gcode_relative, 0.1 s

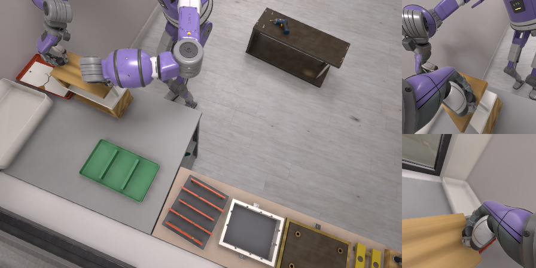R 555 -69 988, 0 1 -100, 88 -47 0, 23, tips 15 29 124, 21 66 125, 4 67 125, -13 62 122. L 484 146 988, 0 0 -100, 27 96 0, 23, tips 16 -29 124, 21 -66 125, 4 -67 125, -13 -62 122. Base. Camera 621 741 1721, -28 -22 -94, -67 74 3

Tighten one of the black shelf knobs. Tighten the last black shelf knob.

T1 G91 G1 X0.0 Y0.0 Z0.0 A0.0 B0.0 C-1.6 S8.9
T1 M100 (thumb) -0.2 -7.7 2.0
T1 M100 (index) 0.0 4.8 1.0
T1 M100 (middle) 0.0 3.4 1.0
T2 G91 G1 X0.0 Y0.0 Z0.0 A0.0 B0.2 C-1.5 S8.9
T2 M100 (thumb) 0.0 8.0 2.0
T2 M100 (index) 0.5 -5.5 1.5
T2 M100 (middle) 0.0 -3.0 1.0
